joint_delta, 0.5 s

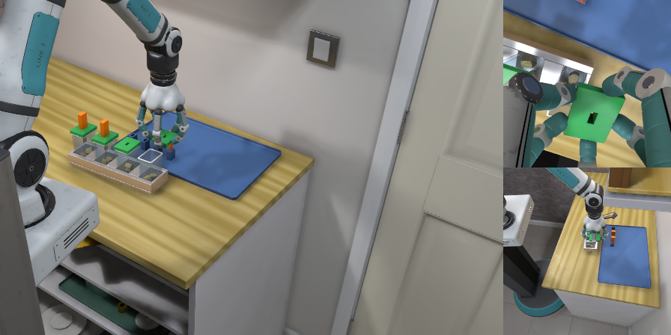R joints 5 22 114 1 45 124, 536 -41 148, -1 1 -100, -63 -78 0, 48, tips 0 -28 146, 35 -11 146, 19 26 146, -20 30 146, -25 -9 145. Torso joints 739. Base. Camera -540 -639 894, 79 26 -56, 36 -93 8

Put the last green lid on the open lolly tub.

R469487556500457550485t500506498i486506495m490486494r510487494l505510497 B500500500
